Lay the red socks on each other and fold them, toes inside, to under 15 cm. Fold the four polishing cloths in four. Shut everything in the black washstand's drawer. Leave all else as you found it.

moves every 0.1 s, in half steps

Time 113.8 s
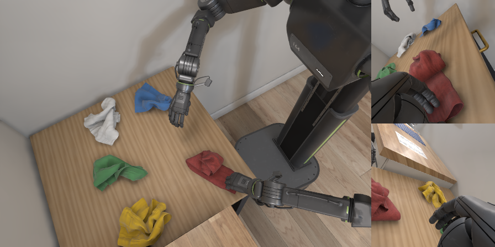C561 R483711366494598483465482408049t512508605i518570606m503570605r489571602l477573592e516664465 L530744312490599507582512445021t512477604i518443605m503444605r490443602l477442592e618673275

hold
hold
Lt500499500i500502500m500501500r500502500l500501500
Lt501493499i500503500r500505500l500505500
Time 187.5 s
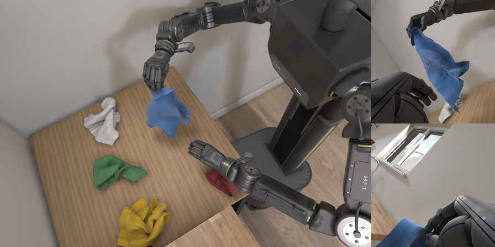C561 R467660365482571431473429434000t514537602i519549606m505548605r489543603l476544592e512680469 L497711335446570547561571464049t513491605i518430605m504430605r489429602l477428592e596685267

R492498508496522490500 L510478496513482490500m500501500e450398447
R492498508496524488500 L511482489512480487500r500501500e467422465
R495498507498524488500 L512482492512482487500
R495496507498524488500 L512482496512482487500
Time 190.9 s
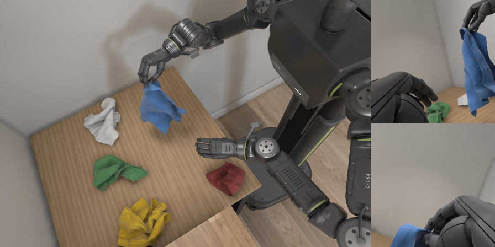C561 R460660371465574443423443473000t514538602i519549606m505548605r489543603l476544592e513692454 L503695334446571546584550521044t513489605i518432605m504432605r489432602l477430592e587663257

L502496505499502502500
L503492514495508507500
L504484528489518517500
L505476545480530528500
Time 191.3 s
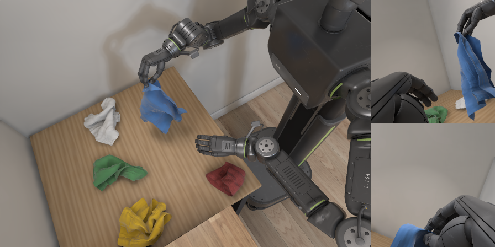C561 R460660371465574443423443473000t514538602i519549606m505548605r489543603l476544592e513692454 L503694336445570546583553517044t513489605i518432605m504432605r489432602l477430592e586663257

L511468563471542540500
L518464581462554551500
L530464595451566562500
L545472605439574574500
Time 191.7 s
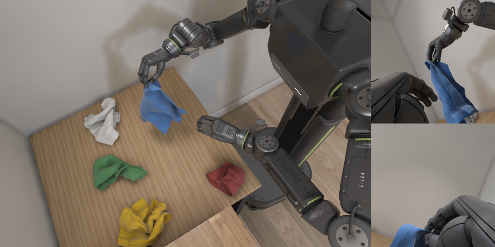C561 R460660371465574443423443473000t514538602i519549606m505548605r489543603l476544592e513692454 L506688349440564548563575478044t513489605i518432605m504432605r489432602l477430592e583664258

L562486612428582585500
L575506611417586596500
L583530603407590604500
L584556589397590613500
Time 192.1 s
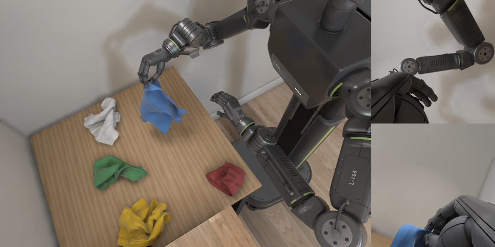C561 R460660371465574443423443473000t514538602i519549606m505548605r489543603l476544592e513692454 L515688365434555551510574433044t513489605i518432605m504432605r489432602l477430592e577666261

L575582570388588618500e457520526
L554600546382584624500e456522527
L529608523378578627500
L498606499378570629500
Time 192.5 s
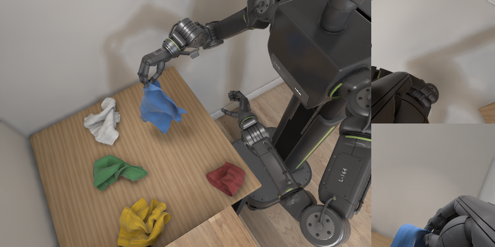C561 R460660371465574443423443473000t514538602i519549606m505548605r489543603l476544592e513692454 L525704374425538555439493421044t513489605i518432605m504432605r489432602l477430592e571669265

L466594477377560629500e453508530
L435574463378550627500e455510531
L417548455382540622500e459512531
R504498500 L412520451387530616500e464512530
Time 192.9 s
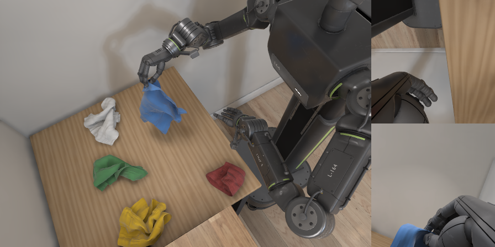C561 R460660371465574443423443473000t514538602i519549606m505548605r489543603l476544592e513692454 L515715369421520558456415470044t513489605i518432605m504432605r489432602l477430592e564671270

L414496452396520606500e469514528
L423474455406512597500e473514528
L434458462418506588500e479514526
L446450469429500577500e482514523
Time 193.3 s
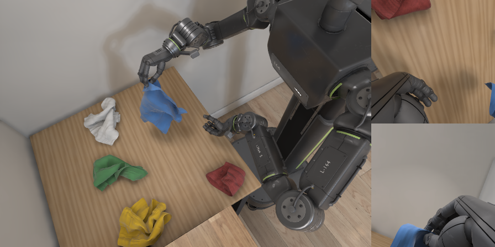C561 R460660371465574443423443473000t514538602i519549606m505548605r489543603l476544592e513692454 L502711362419507558507402521044t513489605i518432605m504432605r489432602l477430592e560673274

L459448474443496565500e485512520
L471452481457494552500e489510517
L482460486469494539500e491508511
L490474492481496525500
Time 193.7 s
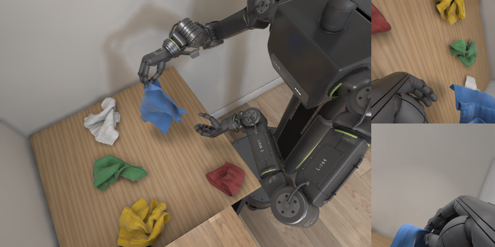C561 R460660371465574443423443473000t514538602i519549606m505548605r489543603l476544592e513692454 L497704359417498555531416544044t513489605i518432605m504432605r489432602l477430592e558674276

hold
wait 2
L503498499
hold
hold
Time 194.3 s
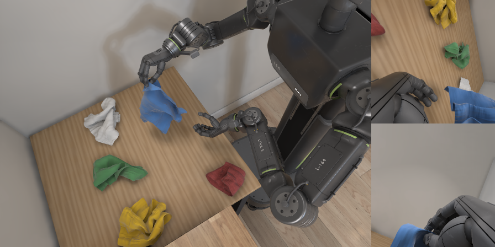C561 R460660371465574443423443473000t514538602i519549606m505548605r489543603l476544592e513693454 L497703358417496555534418546044t513489605i518432605m504432605r489432602l477430592e557675277

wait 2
L503498503
L505496513502502501500e482484508
L511494531507504499500e456462518
L517494542510506498500e426428532
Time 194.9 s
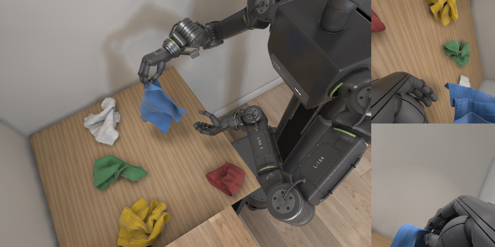C561 R460660371465574443423442473000t514538602i519549606m505548605r489543603l476544592e513692454 L498702361417495556535417544044t513489605i518432605m504432605r489432602l477430592e555673278

R502500501 L520498541510508498500e407394546
L521504524505506498500e399364560
L513508495499500497500e408350570
L506506466492496499500e426348573
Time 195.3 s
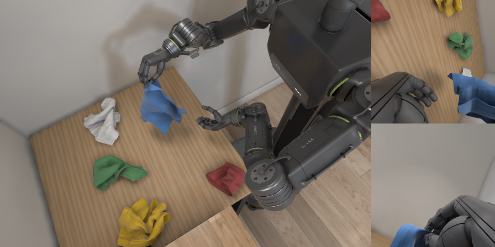C561 R460660371465574443423443473000t514538602i519549606m505548605r489543603l476544592e513693454 L500703365419494558535415540044t513489605i518432605m504432605r489432602l477430592e540655286

L495502448488492502500e448366569
L491496449490492504500e468396552
L494496463e484438534
hold
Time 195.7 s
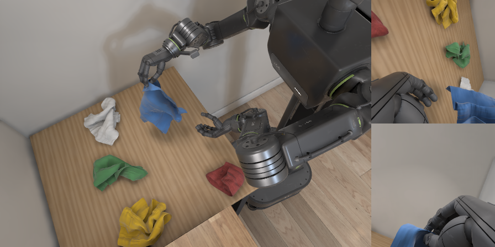C561 R460660371465574443423443473000t514538602i519549606m505548605r489543603l476544592e513693454 L499703358417495556535418545044t513489605i518432605m504432605r489432602l477430592e533637295

hold
L502498496
hold
hold
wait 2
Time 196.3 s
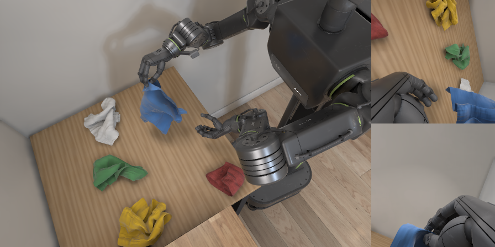C561 R460660371465574443423443473000t514538602i519549606m505548605r489543603l476544592e513693454 L499703357417496555535418546044t513489605i518432605m504432605r489432602l477430592e533635296

hold
hold
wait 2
L504500500503498499500
L504500502512494496500
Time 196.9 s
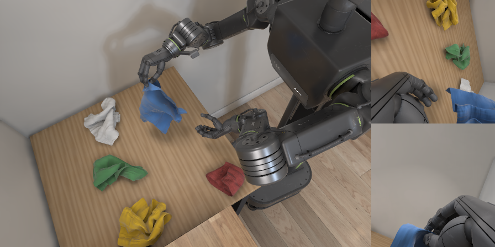C561 R460660371465574443423443473000t514538602i519549606m505548605r489543603l476544592e513693454 L499703357416496555534418546044t513489605i518432605m504432605r489432602l477430592e533636296

L505500504525488493500e502512494
L505500509539482490500e502518494
L506500511554476485500e505522489
L507500516570470481500e507530488
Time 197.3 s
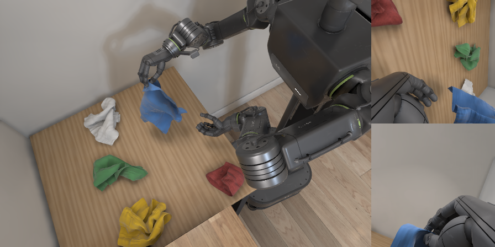C561 R460660371465574443423443473000t514538602i519549606m505548605r489543603l476544592e513693454 L499703358411490544525408529044t513489605i518432605m504432605r489432602l477430592e533638295

L508500516585462477500e510536480
L508502516598454473500e514546477
L510504517608446469500e517554475
L512506518620440465500e520558472
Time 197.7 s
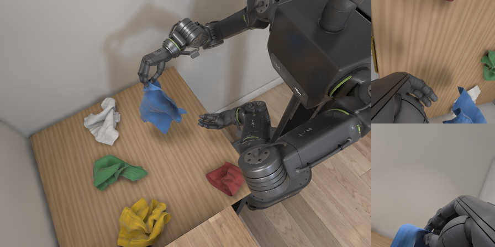C561 R460660371465574443423443473000t514538602i519549606m505548605r489543603l476544592e513692454 L500703360401489513509402481044t513489605i518432605m504432605r489432602l477430592e535645292

L512506518629434460500e525560471
L512506518639428456500e531562467
L512506518645422454500e535566467
L512504518651418450500e542568467
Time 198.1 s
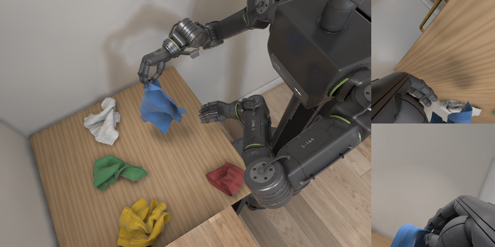C561 R460660371465574443423443473000t514538602i519549606m505548605r489543603l476544592e513692454 L502706362405519474509440421044t513489605i518432605m504432605r489432602l477430592e539655287

L509502519653414449500e546570467
L508496518656412447500e551570471
L504492517657408446500e553568470
L500486511657408446500e558564470
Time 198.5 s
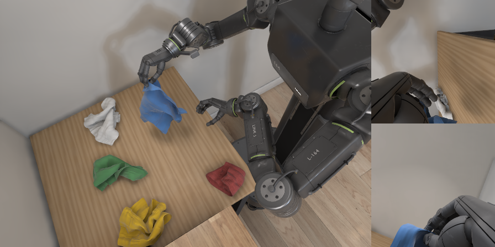C561 R460660371465574443423443473000t514538602i519549606m505548605r489543603l476544592e513692454 L503707364434570472546508412044t513489605i518432605m504432605r489432602l477430592e547666283

L494480504654408447500e562562471
L488474497650410447500e563556472
L484470487646410450500e566554475
L481468479640414454500e566548477
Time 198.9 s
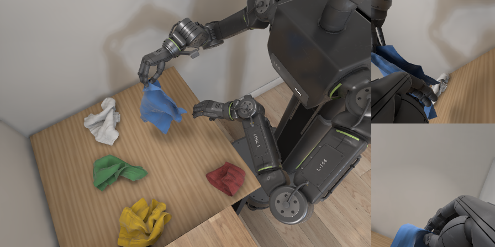C561 R460660371465574443423443473000t514538602i519549606m505548605r489543603l476544592e513692454 L502704366463592516586540470044t513489605i518432605m504432605r489432602l477430592e556675278

L478468469632416457500e564544481
L477468462624422461500e561538482
L475470455614426465500e558534485
L477472451605432470500e555528486
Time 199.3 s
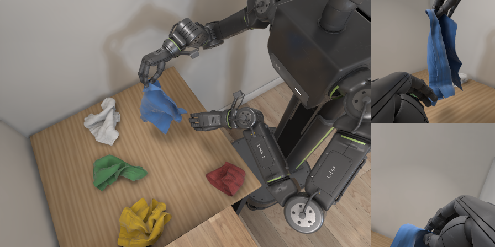C561 R460660371465574443423443473000t514538602i519549606m505548605r489543603l476544592e513692454 L498698361465573558593519531044t513489605i518432605m504432605r489432602l477430592e566681275

L480476449593438474500e550524488
L484480450583446478500e545520490
L487484453570454481500e538516492
L490488461558462485500e531512493
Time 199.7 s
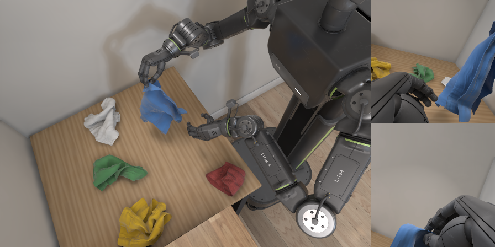C561 R460660371465574443423443473000t514538602i519549606m505548605r489543603l476544592e513692454 L495694354454548574580487558044t513489605i518432605m504432605r489432602l477430592e574685273

L492492466546470489500e524508495
L495494476534478492500e517506496
L499496487
hold
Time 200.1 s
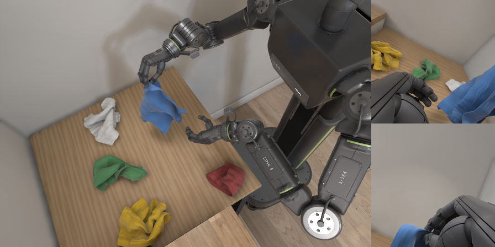C561 R460660371465574443423443473000t514538602i519549606m505548605r489543603l476544592e513693454 L494693350447537576572473564044t513489605i518432605m504432605r489432602l477430592e577686273

hold
hold
L503500499500498500500
hold
hold
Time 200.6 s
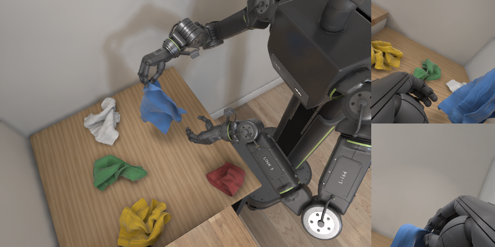C561 R460660371465574443423443473000t514538602i519549606m505548605r489543603l476544592e513693454 L494693350446536576571472564044t513489605i518432605m504432605r489432602l477430592e577686273

L500506511t500498500i500501500r500501500l500501500
L500514522t500493500i500504500m500502500r500503500l500502500
L499522530t500498500i500501500m500501500l500502500
L499524534t500493499i500504500m500503500r500503500l500503500
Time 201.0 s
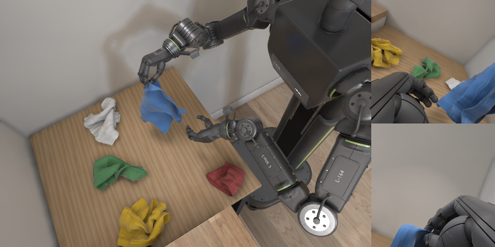C561 R460660371465574443423443473000t514538602i519549606m505548605r489543603l476544592e513693454 L493696353446537576571472564038t513485605i518435605m504433605r489434602l477432592e576688275

L499524534t500501500i500501500
L499524534t500497500i500502500m500501500r500502500l500503500
L499526534t501491498i500505499m500503499
L500524532t500499500i500501500m500501500
